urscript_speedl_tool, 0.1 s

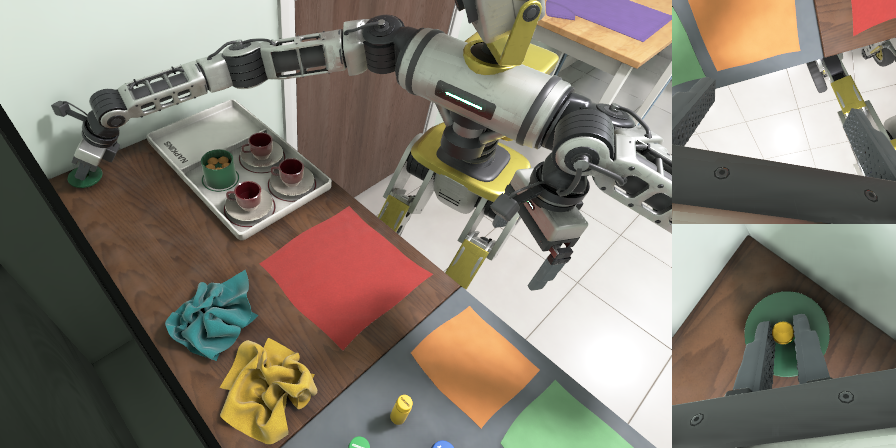R -542 723 749, -56 83 -1, -1 0 100, 18. L 306 528 408, 0 100 0, -21 0 98, 110. Base. Camera 750, 4 76 65, 100 -5 0

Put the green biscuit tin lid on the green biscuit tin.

speedl(in_tool([0.000, -0.005, 0.001, 0.01, 0.03, 0.00]), a=5) # right
rq_move(228) # right
speedl(in_tool([0.000, 0.000, 0.000, 0.00, 0.00, 0.00]), a=5) # left
rq_move(0) # left
set_base([0.000, 0.000, 0.00])
